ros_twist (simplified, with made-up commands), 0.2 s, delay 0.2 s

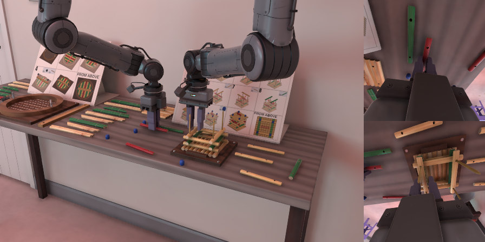R 287 15 82, 0 0 -100, 2 -100 0, 24. L 333 204 24, 0 0 -100, -100 5 0, 12. Base. Camera -629 -400 501, 83 42 -38, 46 -89 1

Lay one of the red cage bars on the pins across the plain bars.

right_twist: {linear: {x: -0.007, y: -0.215, z: 0.103}, angular: {x: 0.01, y: -0.01, z: 1.02}}
right_gripper: {position: 0.028}
left_twist: {linear: {x: -0.062, y: -0.158, z: 0.125}, angular: {x: -0.01, y: -0.01, z: 0.03}}
left_gripper: {position: 0.000}
cmd_vel: {linear: {x: 0.000, y: 0.000}, angular: {z: 0.00}}
